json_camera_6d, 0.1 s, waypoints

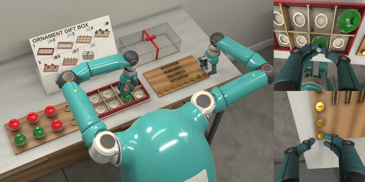R 377 -110 2010, -6 60 80, -46 -72 51, 23, tips 0 -21 145, 12 20 146, -12 19 146. L -49 4 1857, -9 64 76, 88 -31 37, 5, tips 0 13 146, 12 -10 147, -12 -9 147. Base. Camera 1543, 5 -62 -79
{"right": {"position": [0.377, -0.110, 2.010], "rotation": [-0.885, 0.337, -0.321, -0.461, -0.724, 0.513], "gripper": 0.023, "thumb": [0.000, -0.021, 0.145], "index": [0.012, 0.020, 0.146], "middle": [-0.012, 0.019, 0.146]}, "left": {"position": [-0.049, 0.004, 1.857], "rotation": [-0.470, -0.702, 0.535, 0.878, -0.308, 0.367], "gripper": 0.005, "thumb": [0.000, 0.013, 0.146], "index": [0.012, -0.010, 0.147], "middle": [-0.012, -0.009, 0.147]}, "base": [0.000, 0.000, 0.000]}

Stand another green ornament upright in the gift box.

{"right": {"position": [0.377, -0.109, 2.010], "rotation": [-0.881, 0.344, -0.326, -0.470, -0.720, 0.510], "gripper": 0.022, "thumb": [0.000, -0.021, 0.145], "index": [0.012, 0.020, 0.146], "middle": [-0.012, 0.020, 0.147]}, "left": {"position": [-0.049, 0.004, 1.858], "rotation": [-0.470, -0.702, 0.536, 0.878, -0.307, 0.367], "gripper": 0.011, "thumb": [0.000, 0.017, 0.146], "index": [0.012, -0.013, 0.147], "middle": [-0.012, -0.013, 0.147]}, "base": [0.000, 0.000, 0.000]}
